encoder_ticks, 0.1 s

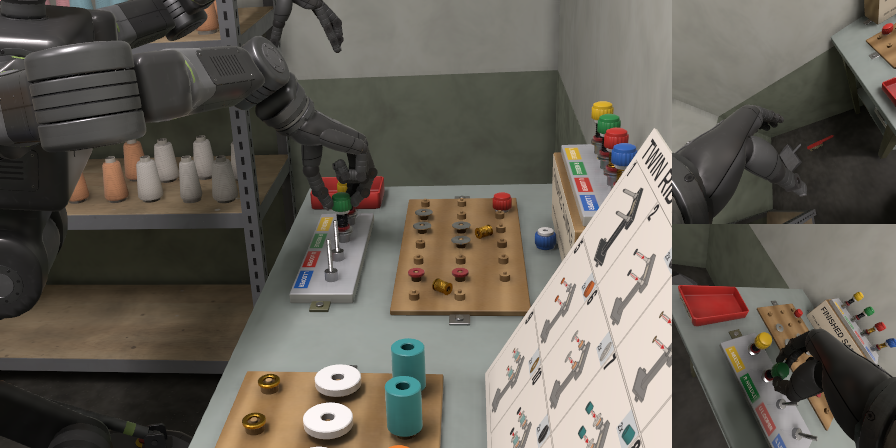R joints 128 62 -118 129 -114 55 -122, 467 -201 79, 2 0 -100, 95 30 2, 20, tips 15 30 124, 24 66 125, 6 66 126, -10 40 65, -21 39 58. L joints 95 61 -55 122 73 -98 55, 468 253 196, 0 0 -100, -100 0 0, 96, tips 15 12 123, 21 -106 124, 4 -106 125, -13 -107 122, -28 -104 102. Torso joints 179. Base. Camera 362 -1309 508, 8 92 -39, 99 -12 -7
3509,2753,701,3512,752,2678,660,20,15,30,124,24,66,125,6,66,126,-10,40,65,-21,39,58,3134,2737,1425,3442,2878,929,2669,96,15,12,123,21,-106,124,4,-106,125,-13,-107,122,-28,-104,102,179,0,0,2048

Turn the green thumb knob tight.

3475,2648,742,3537,673,2918,1061,4,19,60,111,21,48,119,5,48,118,-10,40,62,-20,40,56,3132,2738,1424,3442,2877,931,2669,96,15,12,123,21,-106,124,4,-106,125,-13,-107,122,-28,-104,102,179,0,0,2048
